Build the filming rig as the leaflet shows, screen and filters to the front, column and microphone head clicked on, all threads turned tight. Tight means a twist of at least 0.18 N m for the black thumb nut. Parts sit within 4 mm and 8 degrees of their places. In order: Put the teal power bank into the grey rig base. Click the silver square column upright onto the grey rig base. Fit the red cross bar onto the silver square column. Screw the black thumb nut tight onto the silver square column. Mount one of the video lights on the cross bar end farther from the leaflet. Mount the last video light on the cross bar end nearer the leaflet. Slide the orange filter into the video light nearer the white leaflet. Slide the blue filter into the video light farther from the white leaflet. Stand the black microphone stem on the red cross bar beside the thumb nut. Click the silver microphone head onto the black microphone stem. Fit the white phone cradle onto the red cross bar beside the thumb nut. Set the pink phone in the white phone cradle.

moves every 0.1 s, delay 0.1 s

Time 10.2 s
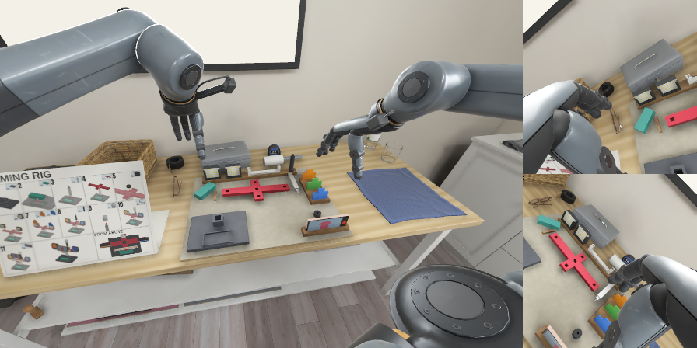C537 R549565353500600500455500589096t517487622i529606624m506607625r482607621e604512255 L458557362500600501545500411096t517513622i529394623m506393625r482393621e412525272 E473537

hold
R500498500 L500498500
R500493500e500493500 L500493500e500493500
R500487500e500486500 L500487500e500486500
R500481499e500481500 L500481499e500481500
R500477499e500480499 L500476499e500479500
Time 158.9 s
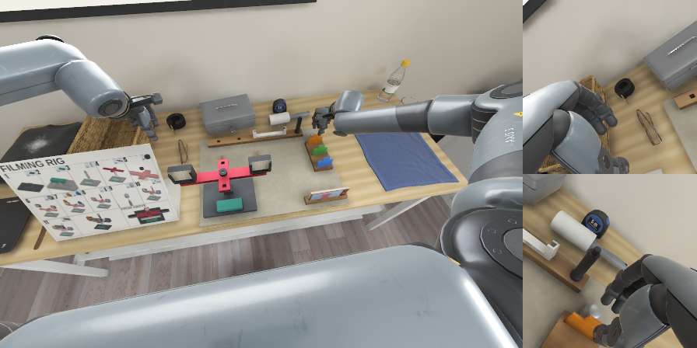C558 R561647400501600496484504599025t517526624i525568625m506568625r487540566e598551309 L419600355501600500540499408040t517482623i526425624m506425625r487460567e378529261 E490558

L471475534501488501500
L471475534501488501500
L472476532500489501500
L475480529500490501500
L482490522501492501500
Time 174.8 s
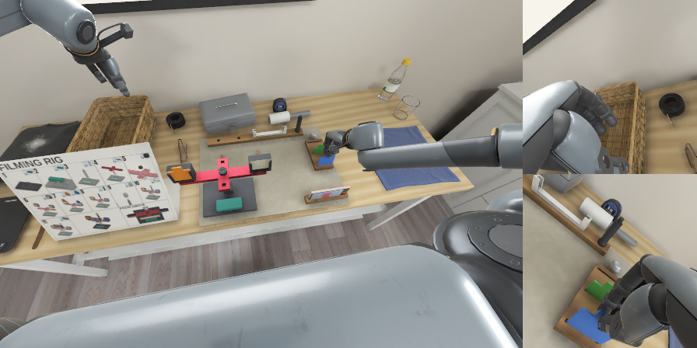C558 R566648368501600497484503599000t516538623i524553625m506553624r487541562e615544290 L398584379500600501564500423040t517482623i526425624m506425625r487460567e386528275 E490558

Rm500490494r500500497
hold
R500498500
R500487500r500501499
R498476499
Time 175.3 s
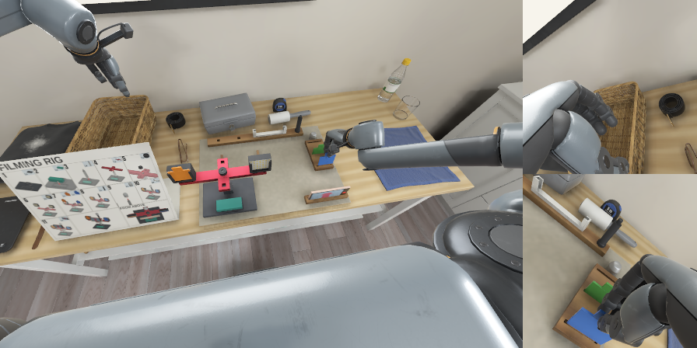C558 R566646368501600497484503599000t517538623i524552625m506553624r487541558e615544289 L398584379500600501564500423040t517482623i526425624m506425625r487460567e386528274 E490558

R487468494
R475465489r500501499
R467466486501500500500e500486497
R463469484502501501500e499490499
R460471483e497493503
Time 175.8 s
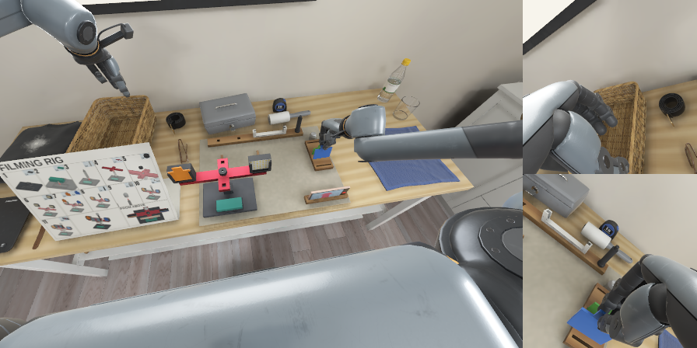C558 R554629363500600499484501599000t517538623i524552625m506553624r487542557e616536286 L398584379500600501564500423040t517482623i526425624m506425625r487460567e386528275 E490558

R460473484501500501500
R460472486
R459472488502500500500
R457473492502500500500
R456472496501500501500
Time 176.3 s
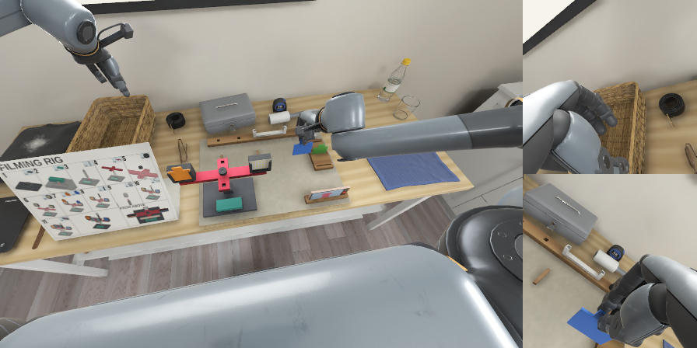C558 R532613356499600502485498599000t517538623i524552625m506553624r486542557e613534290 L398584379500600501564500423040t517482623i526425624m506425625r487460567e386528275 E490558

R455472494501500501500e481495526
R455472489502500501500e478493526
R457473482502500501500
R460475476502500501500
R466486475
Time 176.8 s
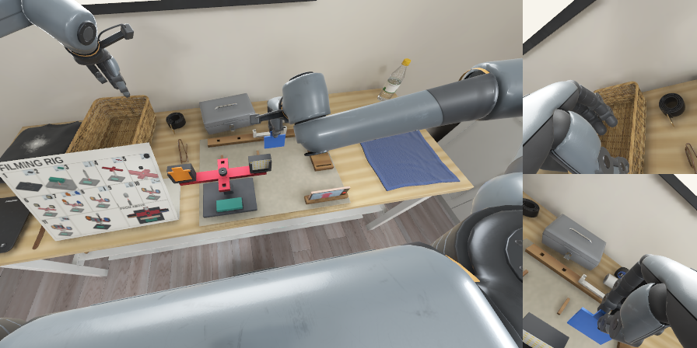C558 R508598349497600505485494599000t517538623i524552625m506553624r486542557e602532304 L398584379500600501564500423040t517482623i526425624m506425625r487460567e386528274 E490558

R474500478501500500500
R487513484
R499519491e501523504
R504513496e505521499
hold
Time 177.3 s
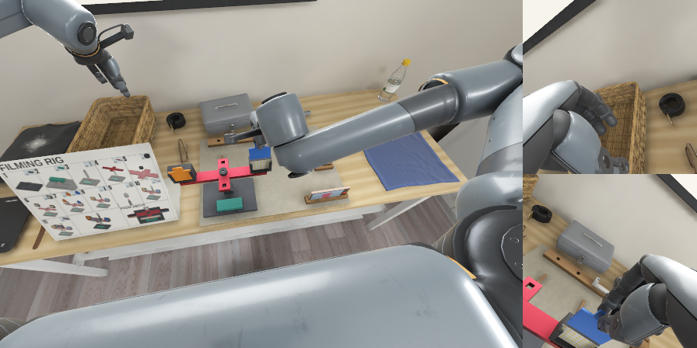C558 R499602340497600506485493599000t517538623i524552625m506553624r486542557e594538312 L398584379500600501564500423040t517482623i526425624m506425625r487460567e386528274 E490558

hold
hold
hold
hold
R500503500
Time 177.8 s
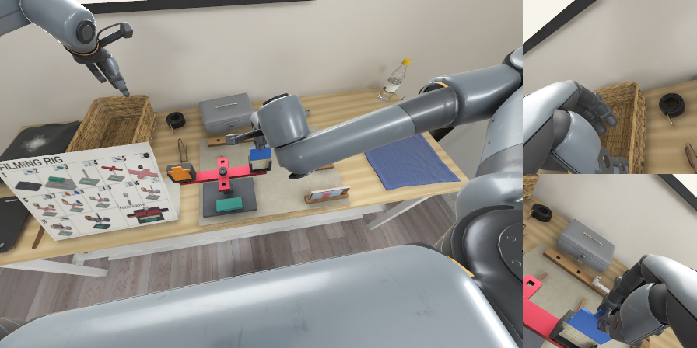C558 R499601340497600506485493599000t517538623i524552625m506553624r486542557e595539312 L398584379500600501564500423040t517482623i526425624m506425625r487460567e386528275 E490558

R499506499
R499507499
R499506500
R499504500
R500503500
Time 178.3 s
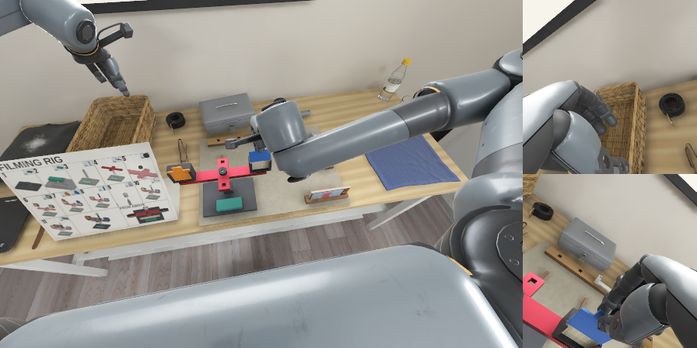C558 R499604340497600506485493599000t517538623i524552625m506553624r486542557e594541312 L398584379500600501564500423040t517482623i526425624m506425625r487460567e386528275 E490558

R501502500
hold
R500501500
R500502500
R500502500i499485493m500491495r500501500
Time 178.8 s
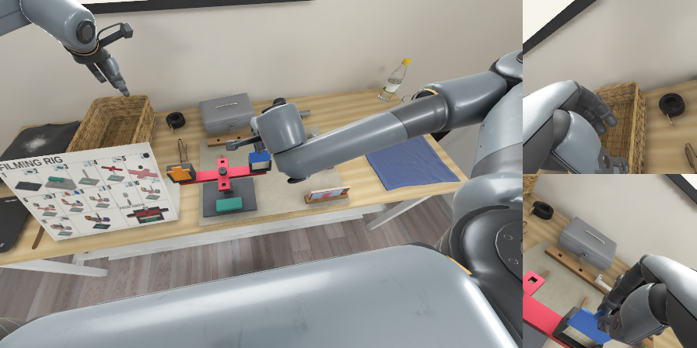C558 R499605340497600506485493599000t517538623i524552625m506553624r486542557e594541313 L398584379500600501564500423040t517482623i526425624m506425625r487460567e386528275 E490558

R500502500
hold
hold
hold
R500504500
R500508500
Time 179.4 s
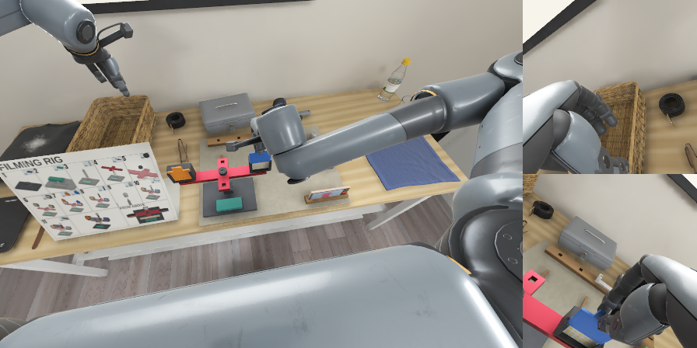C558 R499606340497600506485493599000t517538623i524552625m506553624r486543557e594542313 L398584379500600501564500423040t517482623i526425624m506425625r487460567e386528275 E490558

R500510499
R500510499
R500511500
R500511501
R500511500
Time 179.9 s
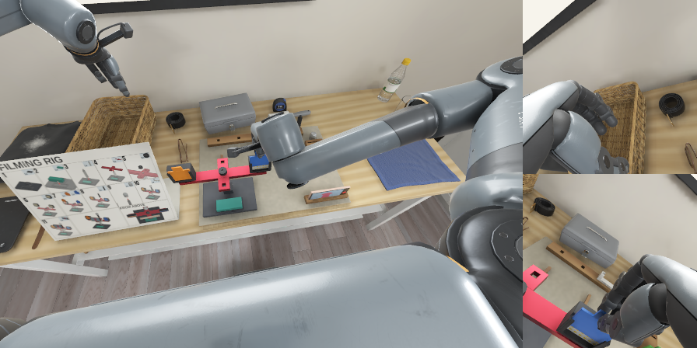C558 R499611340497600507485493599000t517538623i524552625m506553624r486543557e593545313 L398584379500600501564500423040t517482623i526425624m506425625r487460567e386528275 E490558

R500511499
R500511500
R500510500
R499508500
R499506500
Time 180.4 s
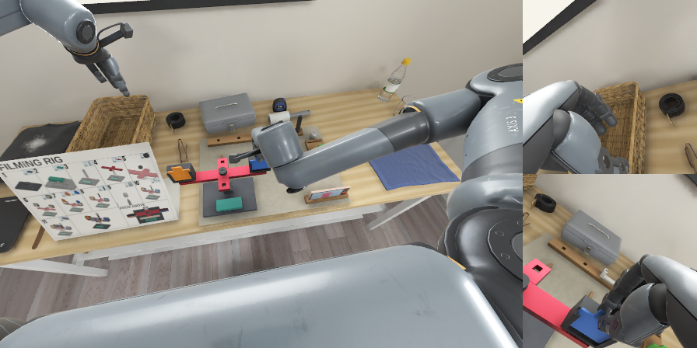C558 R499615340497600507485493599000t517538623i524552625m506553624r486543557e593548313 L398584379500600501564500423040t517482623i526425624m506425625r487460567e386528275 E490558

hold
R500502500500500501500
hold
hold
hold
hold
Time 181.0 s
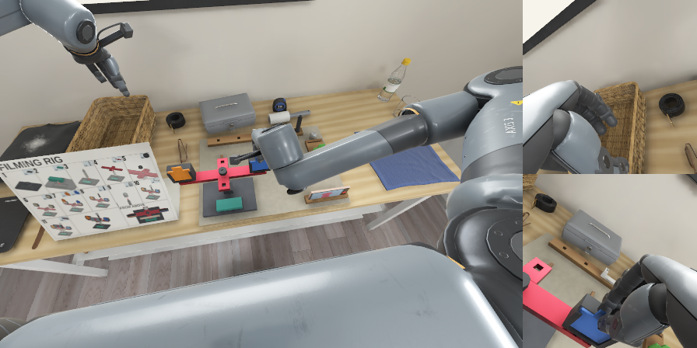C558 R499616340496600507485493599000t516538623i524552625m506553624r486543557e593549313 L398584379500600501564500423040t517482623i526425624m506425625r487460567e386528275 E490558

Rt503518493i499489496m500494497
R499500500t501505498i500497499m500498499
Rt500499500i500501500m500501500
Rt500499500i500501500m500501500
R500500500t500499500i500502500m500502500
R500498500t500498500i500502500m500502500e498496501
R497491504t500494500i501510500m500507500r500499502e496492503
R495484508t501488500i501514500m500512500r500498505
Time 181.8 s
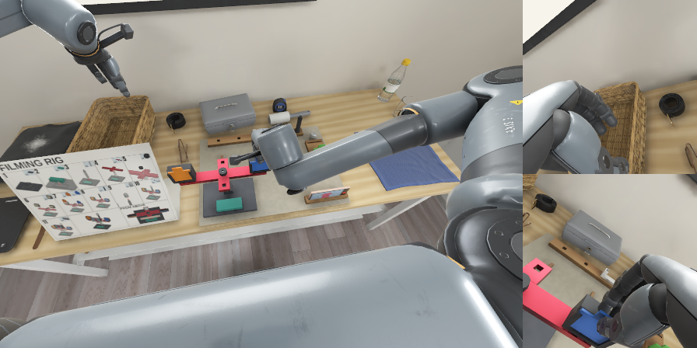C558 R498616340496600507485493599005t516534623i524555625m506556624r486543557e593549313 L398584379500600501564500423040t517482623i526425624m506425625r487460567e386529275 E490558

R496478511t501485500i502517499m500517500r500497507
R501475514t500483500i502517499m500518500r500498507
R515487519500502499500t500490500
R528501525499504499500r500500503
R531511533499504500500e516496487
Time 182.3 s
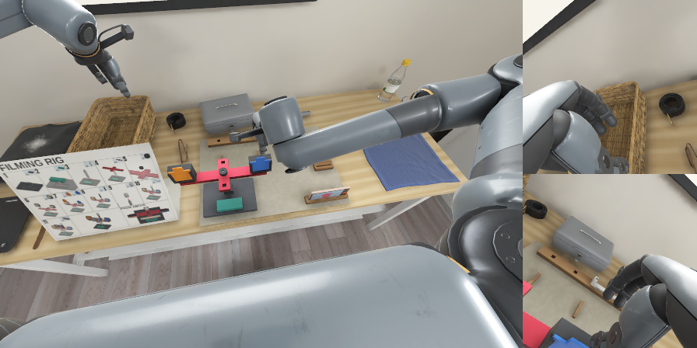C558 R502608349497600506487493599046t517516623i526578624m506578624r487540565e595543312 L398584379500600501564500423040t517482623i526425624m506425625r487460567e386528275 E490558

R527515539499504500500e508498493
R523516542499504500500
R523517542499504500500
R523518541499504499500
R523517541500504499500
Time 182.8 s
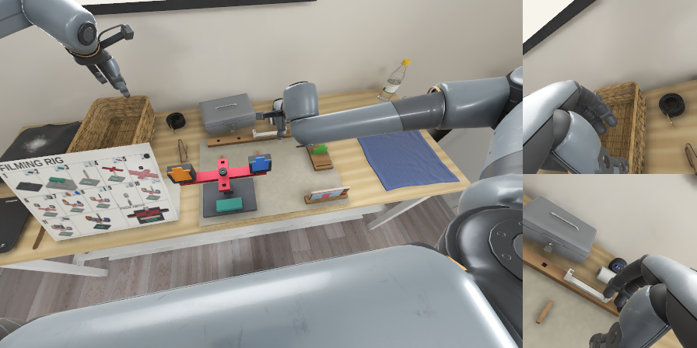C558 R516616371498600504495496600047t517515623i526579624m506579624r487540566e599543309 L398584379500600501564500423040t517482623i526425624m506425625r487460567e386528274 E490558

R524517541500504500500e495506504
R524517541499504500500e493505507
R523517541499504500500e490506507
R523517541500504500500
R524517541500504500500
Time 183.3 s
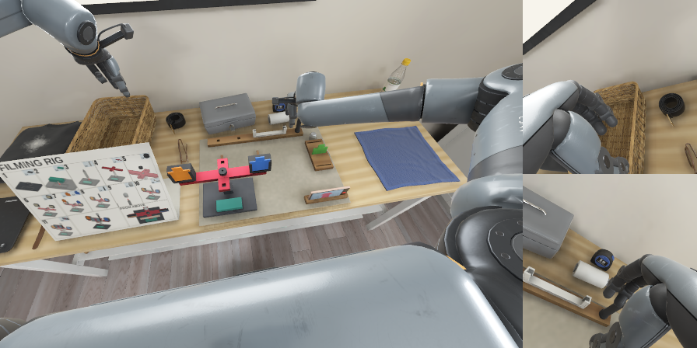C558 R528624391499600502501498600047t517515623i526579624m506579624r487540566e595546312 L398584379500600501564501423040t517482623i526425624m506425625r487460567e386528275 E490558

R523517540500504500500
R522516539500504499500
R520515536500504499500
R514516525500503500500
R507516514
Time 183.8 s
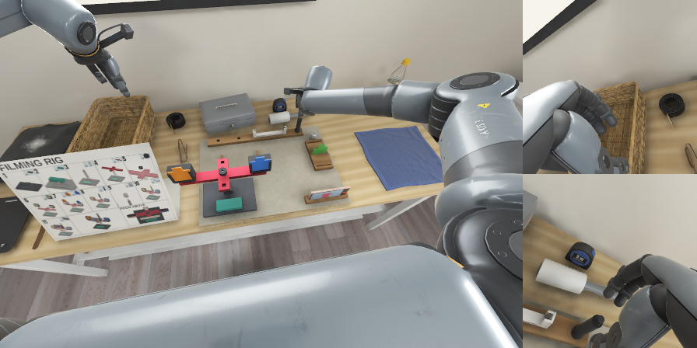C558 R542634415499600500509500600047t517515623i526579624m506579624r487540566e586553317 L398584379500600501564501423040t517482623i526425624m506425625r487460567e386528274 E490558

R503510505
hold
hold
R500500500
hold
R500501500t500503500i500498500m500498500
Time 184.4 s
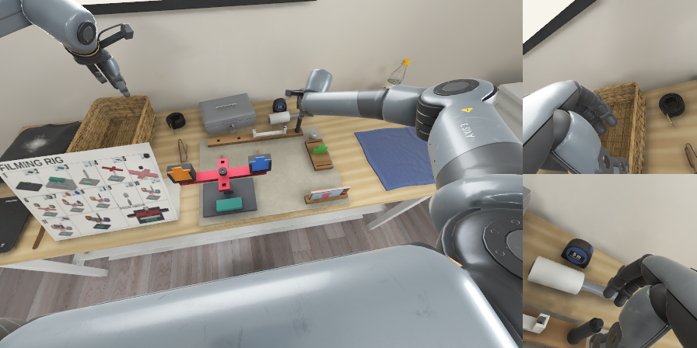C558 R543638417499600501510499599047t517515623i526579624m506579624r487540566e583557318 L398584379500600501564500423040t517482623i526425624m506425625r487460567e386528275 E490558

R500509499t500506500i500495500m500496500
R500518499499501500500e492507502
R500521499t500504500i500496500m500496500
R500518500t500504500i500496500m500496500
R500517499i500496500m500496500
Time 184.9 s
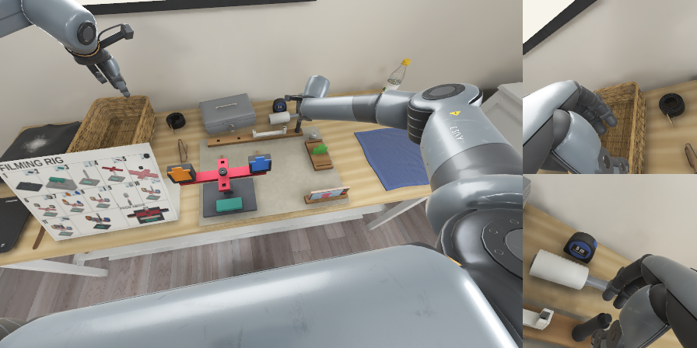C558 R543644417499600500511500599038t517520623i526574624m506575624r487540566e580560319 L398584379500600501564500423040t517482623i526425624m506425625r487460567e386528275 E490558

R500513500t500503500m500496500
R500510499t500504500i500496500m500496500
R501506500t500504500m500496500
R500503500t500504500i500497500m500496500
Rt500504500i500497500m500496500
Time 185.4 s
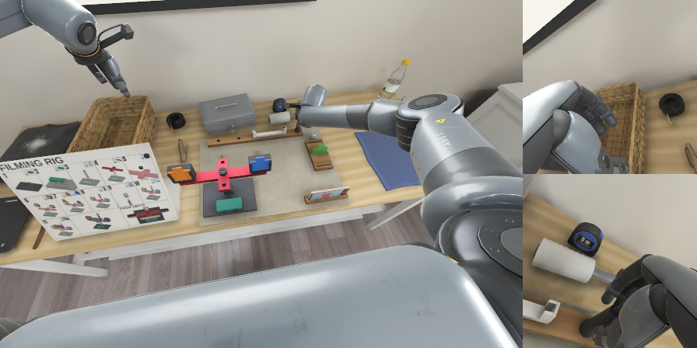C558 R543651417499600500511500599027t517525624i526569624m506568624r487540566e578564319 L398584379500600501564500423040t517482623i526425624m506425625r487460567e386528275 E490558

Rt500504500i500497500m500496500
Rt500504500i500497500m500496500
R500497500t500504500i500497500m500496500
R500494500t500504500i500497500m500496500
R500492500t500499500i500497500m500501500
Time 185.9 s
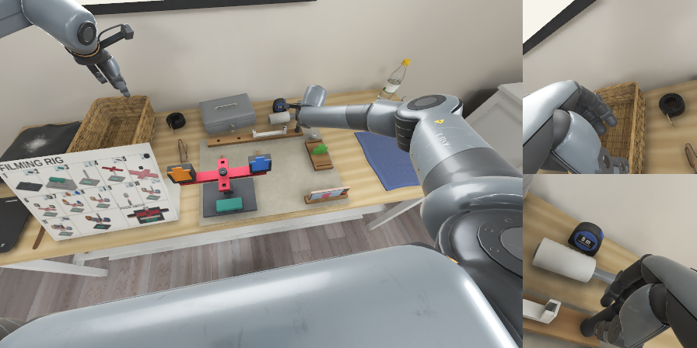C558 R543651417499600500511500599017t517531624i525565624m506563624r487540566e578564319 L398584379500600501564500423040t517482623i526425624m506425625r487460567e386528275 E490558

R500491500t500499500i500496501m500501500
R500490500
R500490500i500495500
Ri499493500
Ri499493500
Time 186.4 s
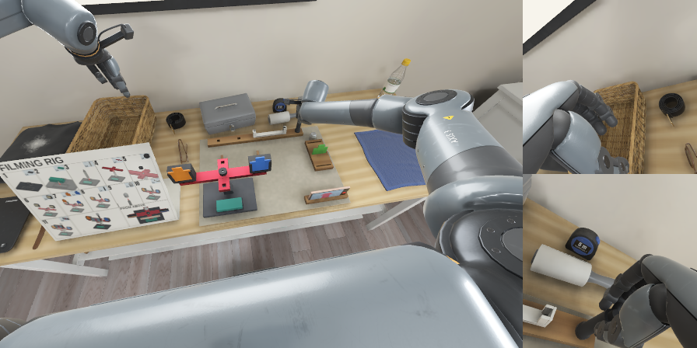C558 R543646417499600500511500599015t517530624i525560625m506563625r487540566e580562319 L398584379500600501564500423040t517482623i526425624m506425625r487460567e386528275 E490558

Rt500503499i500498499m500499500
Rt501515496i500495497m500494498r500500499
R499498499t502523492i499492495m500491496r500500497
R495490495t503525491i499490495m500489495
R490482490t503525490i499489495m500487494r500500497
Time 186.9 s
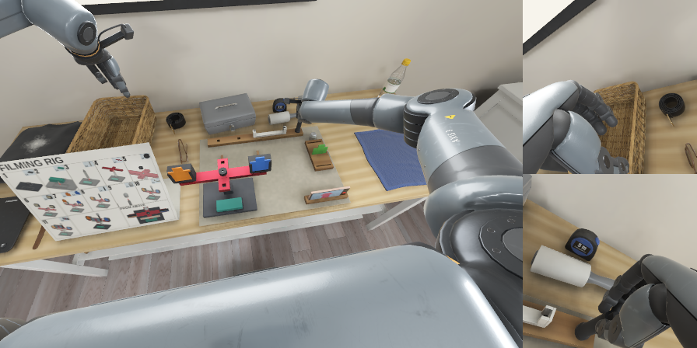C558 R543646417499600500511500599009t517533623i524555624m506563624r487540565e580561318 L398584379500600501564500423040t517482623i526425624m506425625r487460567e386528274 E490558

R479481481i499490496r500500497e509485499
R469482473500500499500m500486494e507485499
R464483468t503525489i499490496m500485493r500500497e506490499
R462484468t504529487i499489495m500483492r500500497e502491500
R462484468t504532485i499487494m500481491e497492503
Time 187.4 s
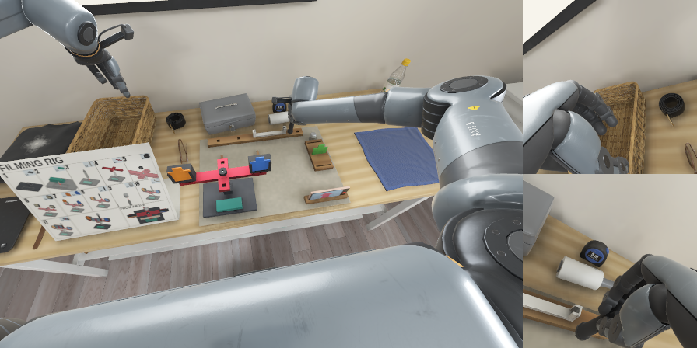C558 R530636405500600500511500599007t517535623i524553623m506563624r487540561e584555318 L398584379500600501564500423040t517482623i526425624m506425625r487460567e386528275 E490558

R462484467500500499500t505533484i499487494m500480490r500501498e494493504
R462484467i499486494m500479490r500501498
R462484467t505533483m500478489
R463484467
R462484468t505531485i499489495m500479490r500501499e484496507
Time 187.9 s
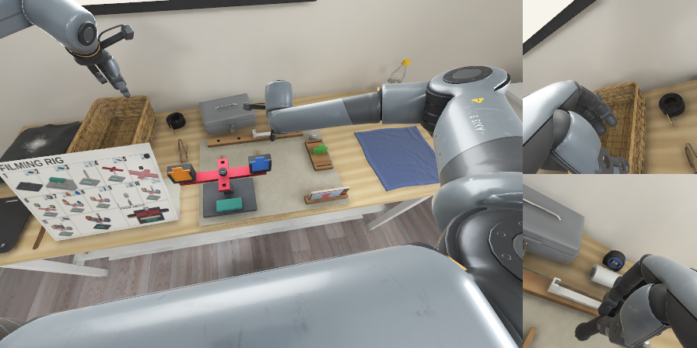C558 R509628387501600501511499599005t516536623i524551623m506563625r487541557e582552319 L398584379500600501564500423040t517482623i526425624m506425625r487460567e386528275 E490558

R462484468t504527488i500495498m500480490e481494508
R462484467499500499500t504523491i500498499m500481491r500502499e478496508
R462484467t504525490i500497499e475498508
R462483468500500499500e474497507
R463484467t504523491i500497499e470496507
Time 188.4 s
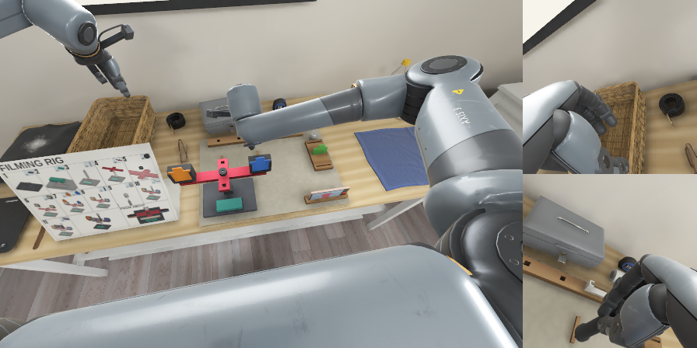C558 R488619369501600501511499599004t516536622i524549622m506564625r486543556e571550323 L398584379500600501564500423040t517482623i526425624m506425625r487460567e386528275 E490558

R463484468
R464486469
R468489472t504525489m500479490
R478499482t504523490i500498499m500480490
R489509491500499499500
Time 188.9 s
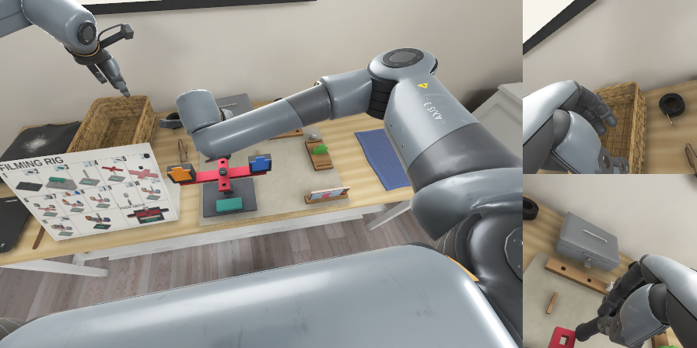C558 R468611352502600501511499599004t516536623i524549622m506564625r486543556e555549326 L398584379500600501564500423040t517482623i526425624m506425625r487460567e386528275 E490558

R497509496
hold
R500500500500500501500
R500500500
R500500500501500500500
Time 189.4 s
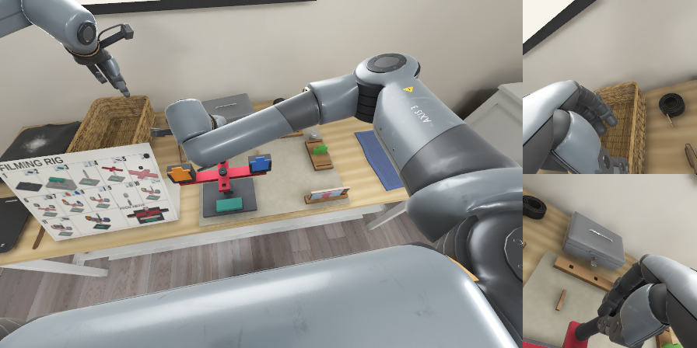C558 R465614350503600501511499599004t516536623i524549622m506564625r486543556e551551326 L398584379500600501564500423040t517482623i526425624m506425625r487460567e386528274 E490558

R500498499503501498500
R499497497505502496500
R499498498504501497500
hold
R501499500
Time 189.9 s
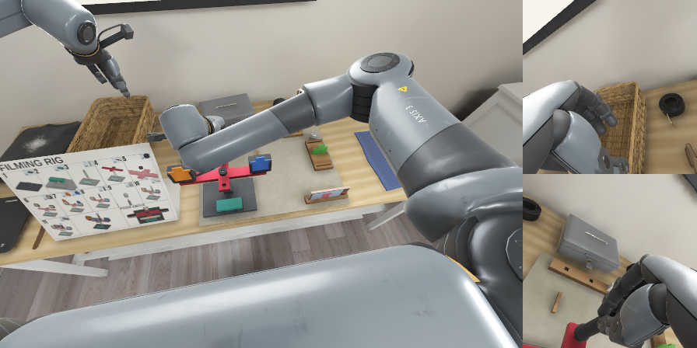C558 R465613349506600506512493599004t516537623i524549622m506564625r486543556e549550326 L398584379500600501564500423040t517482623i526425624m506425625r487460567e386528275 E490558

Ri500499500m500479489
hold
hold
R500500500501499500500
R501500500502498499500
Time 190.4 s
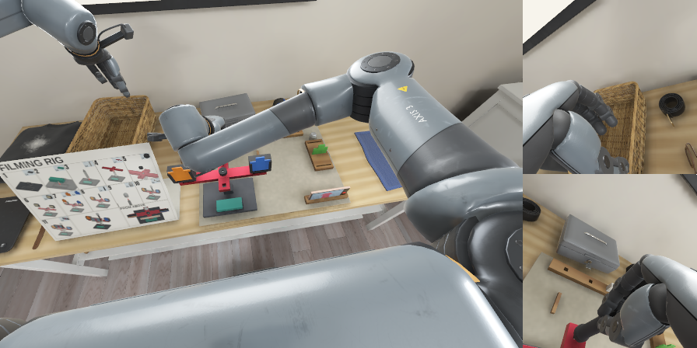C558 R465613349506600506512493599004t516537623i524549623m506564625r486543556e549550326 L398584379500600501564500423040t517482623i526425624m506425625r487460567e386528275 E490558

hold
R501501500
R500502500500500500500
hold
R501502500
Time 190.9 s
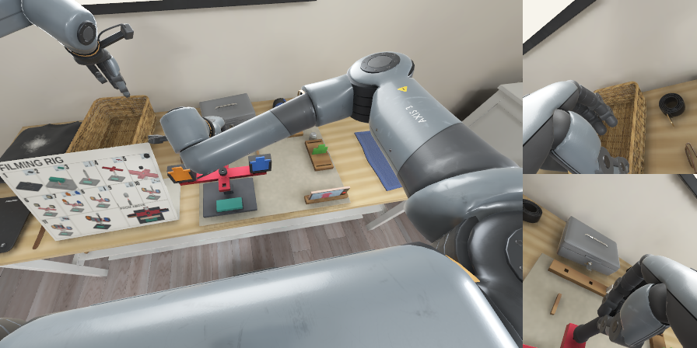C558 R465613349506600507510492599004t516537623i524549623m506564625r486543556e549550326 L398584379500600501564500423040t517482623i526425624m506425625r487460567e386528275 E490558

R501503500t504522491i500501500m500478488e500498500
Re500498500
hold
hold
R499503500501504499500
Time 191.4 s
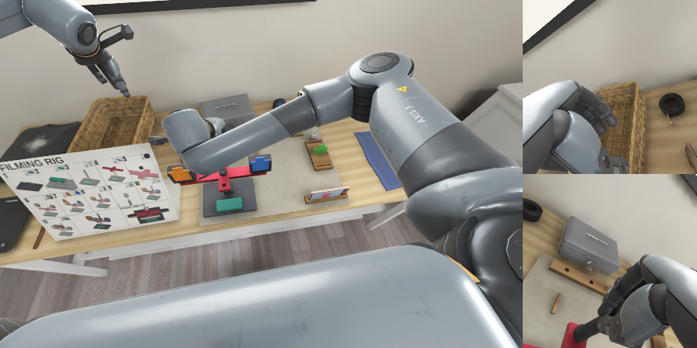C558 R465614349506600507510492599004t517537623i524549622m506564625r486543556e549550326 L398584379500600501564500423040t517482623i526425624m506425625r487460567e386528275 E490558

R499505499502507498500
R500505499502505498500
R500505500t504524490m500477487
R501504501t504527488i500499500m500475486
Rt505530485i500497499m500474484
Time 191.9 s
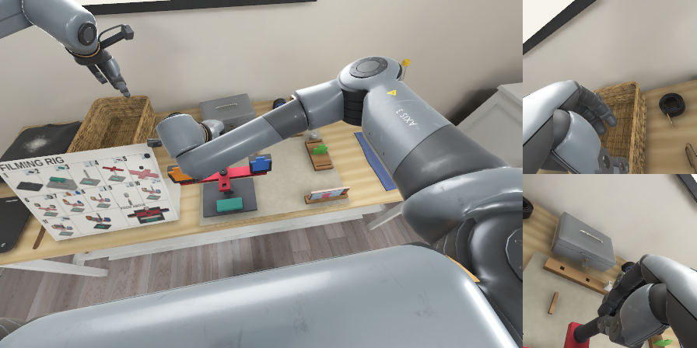C558 R464616349508599509516490598004t517537623i524549622m506564625r486543556e546552326 L398584379500600501564500423040t517482623i526425624m506425625r487460567e386528275 E490558

Rt505532484i500496499m500473483
hold
Rt504524489i500497499m500479488
R502501501t501509497i500499499m500492497
R502500501t500499500i500501500m500501500
